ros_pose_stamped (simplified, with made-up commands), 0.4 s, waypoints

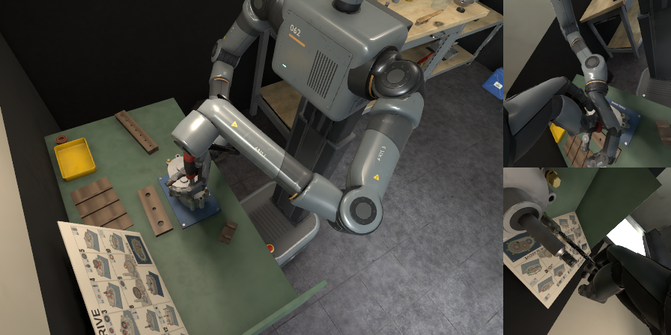R 540 -32 1069, 99 -16 1, 16 98 -15, 13, tips 17 32 124, 25 62 125, 6 62 124, -14 63 121. L 459 -29 1138, 14 1 -99, 55 83 9, 9, tips 20 -35 122, 25 -60 123, 6 -61 123, -13 -42 57. Base. Camera 698 393 1807, -42 -39 -82, -77 62 10
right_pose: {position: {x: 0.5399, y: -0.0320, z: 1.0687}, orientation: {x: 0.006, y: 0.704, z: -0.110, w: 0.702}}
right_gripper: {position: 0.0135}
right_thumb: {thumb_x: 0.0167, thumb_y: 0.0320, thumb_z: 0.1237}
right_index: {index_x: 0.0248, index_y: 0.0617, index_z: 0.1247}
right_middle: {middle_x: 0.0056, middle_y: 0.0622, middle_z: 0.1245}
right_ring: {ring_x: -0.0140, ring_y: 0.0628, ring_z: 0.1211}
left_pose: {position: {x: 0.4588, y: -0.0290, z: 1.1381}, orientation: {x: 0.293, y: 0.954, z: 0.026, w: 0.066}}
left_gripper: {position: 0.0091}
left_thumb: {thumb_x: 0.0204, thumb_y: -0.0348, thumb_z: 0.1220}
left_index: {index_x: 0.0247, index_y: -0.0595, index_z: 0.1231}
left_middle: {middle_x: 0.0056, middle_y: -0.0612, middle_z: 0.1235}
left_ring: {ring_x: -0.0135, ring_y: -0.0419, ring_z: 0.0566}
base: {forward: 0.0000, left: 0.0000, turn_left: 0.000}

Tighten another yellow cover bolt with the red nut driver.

right_pose: {position: {x: 0.5403, y: -0.0319, z: 1.0666}, orientation: {x: 0.004, y: 0.707, z: -0.110, w: 0.699}}
right_gripper: {position: 0.0133}
right_thumb: {thumb_x: 0.0173, thumb_y: 0.0319, thumb_z: 0.1237}
right_index: {index_x: 0.0247, index_y: 0.0617, index_z: 0.1248}
right_middle: {middle_x: 0.0056, middle_y: 0.0614, middle_z: 0.1244}
right_ring: {ring_x: -0.0145, ring_y: 0.0632, ring_z: 0.1212}
left_pose: {position: {x: 0.4605, y: -0.0291, z: 1.1342}, orientation: {x: 0.293, y: 0.953, z: 0.025, w: 0.066}}
left_gripper: {position: 0.0042}
left_thumb: {thumb_x: 0.0178, thumb_y: -0.0381, thumb_z: 0.1212}
left_index: {index_x: 0.0251, index_y: -0.0593, index_z: 0.1231}
left_middle: {middle_x: 0.0056, middle_y: -0.0583, middle_z: 0.1226}
left_ring: {ring_x: -0.0134, ring_y: -0.0426, ring_z: 0.0567}
